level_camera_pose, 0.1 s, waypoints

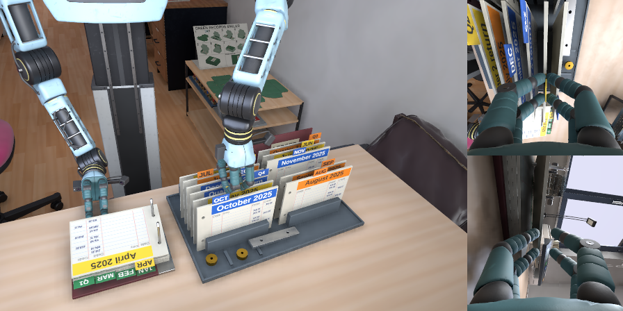R -303 632 604, 36 -4 -93, 10 -99 8, 16, tips 18 -16 131, 19 16 131, -19 15 131, -19 -18 131. L 34 527 602, 0 100 0, 42 0 -91, 0, tips 18 9 130, 19 -6 129, -19 -6 129, -19 8 129. Base. Camera 1438, 4 59 81, 100 -6 0
R424658401536496407510401508016t500500500i500500500m500500500r500500500 L508632401500600500542500409000t500500500i500500500m500500500r500500500 B500500500

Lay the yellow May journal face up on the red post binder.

R419658402536495407510401510016i500501500r500499499 L508632400501600500541500409008t500503502i500494502m500493503r500504502 B500499500
